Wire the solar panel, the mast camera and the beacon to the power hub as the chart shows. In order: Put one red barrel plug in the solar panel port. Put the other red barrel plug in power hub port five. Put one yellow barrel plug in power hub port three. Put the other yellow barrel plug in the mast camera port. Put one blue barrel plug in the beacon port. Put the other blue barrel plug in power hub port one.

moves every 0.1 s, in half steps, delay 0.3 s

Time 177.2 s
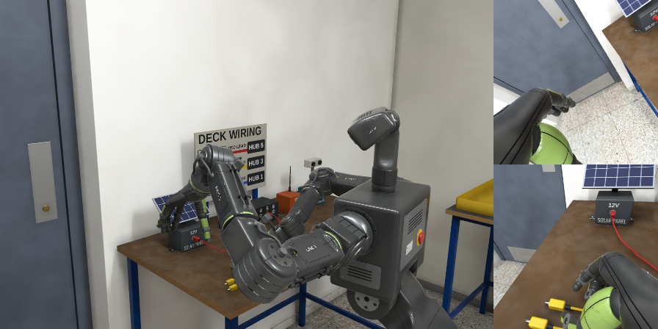C512 R492658579451577458435500576018t515524624i515570625m506544574r490541566l479539559e571603645 L463597510500600500579500439096t515512623i521394624m504394625r487393622l472396602e506585432

R499524498
R504514501
hold
Rt499503500i500497500
Rt500508499i501492499m500500498r500500498l500500498
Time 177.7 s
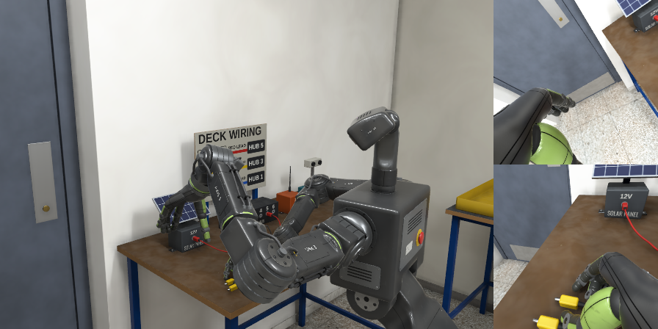C512 R488665576451576458434500575017t516524624i515570625m506544574r490541566l479539559e567608640 L463597510500600500579500439096t515512623i521394624m504394625r487393622l472396602e506585432

Rt500513497i502486497m500500497r500500497
R503500501t500515496i502484495m500500497r500500497l501500497
Rt499512496i501488496m500500497r500500497
Rt499507498i500493498m500500497r500500497l501501498
Rt499502500i500499500m500500497r500500497l500500498
Rt499500500i500500501m500500497r500500497l500500498
